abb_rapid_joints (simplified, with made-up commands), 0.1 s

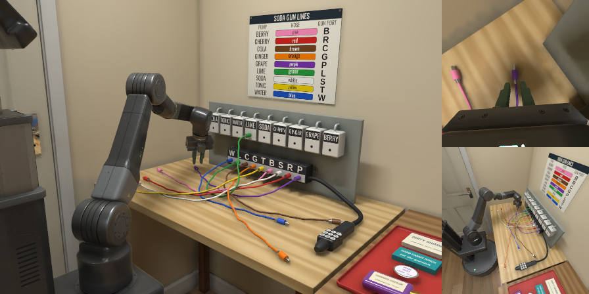R joints -27 46 57 15 60 -40, 674 293 53, 18 33 -93, 88 -47 0, 21. Torso joints 264. Base. Camera -368 -861 501, 70 68 -24, 70 -72 1
MoveAbsJ [-26.7,45.5,56.7,14.5,60.0,-40.3], v10, fine, tool0;
g_MoveTo 21.4;
Set_torso [264.2];
Set_base [0.0,0.0,0.0];

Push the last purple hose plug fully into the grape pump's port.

MoveAbsJ [-26.8,46.4,57.2,14.7,58.7,-40.7], v80, fine, tool0;
g_MoveTo 18.4;
Set_base [0.1,0.0,0.0];
